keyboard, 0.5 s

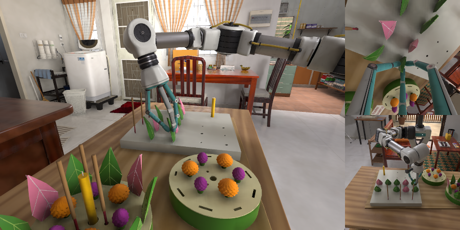R -4 239 522, 31 95 -5, 94 -31 -15, 12, tips 0 -12 200, 11 7 200, -10 7 200. Camera 1105, 0 35 94, 100 0 0

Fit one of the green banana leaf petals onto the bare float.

> r23 s1 e1 z28 thumb 0 31 -15 index -31 -20 -18 middle 30 -22 -19
